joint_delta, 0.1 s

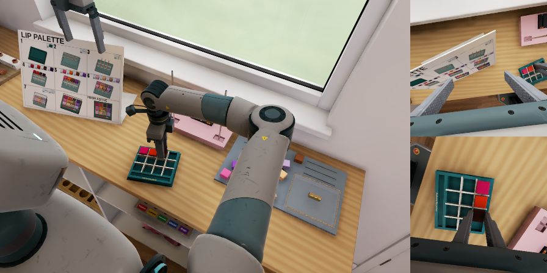R joints 89 1 -99 93 -92 81 -15, 523 122 40, 0 0 -100, 95 31 0, 28. L joints 116 58 -97 86 -77 106 -151, 605 458 317, 0 0 -100, 0 -100 0, 128. Torso joints 655. Base. Camera 42 -243 813, 60 26 -76, 45 -89 6

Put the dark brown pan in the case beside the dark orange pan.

R499500499500498499500472 B500500500
